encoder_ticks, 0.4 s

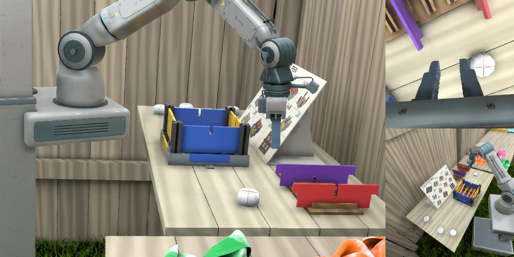R joints 42 49 -30 79 31 55 -39, 385 -538 147, 8 -6 -99, -65 -76 -1, 26. Torso joints 544. Base. Camera -481 -1554 544, 50 82 -28, 86 -50 8
2524,2605,1706,2943,2399,2673,1606,26,544,0,0,2048

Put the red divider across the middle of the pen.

2665,2776,1800,2622,2402,2756,1436,26,544,0,0,2048
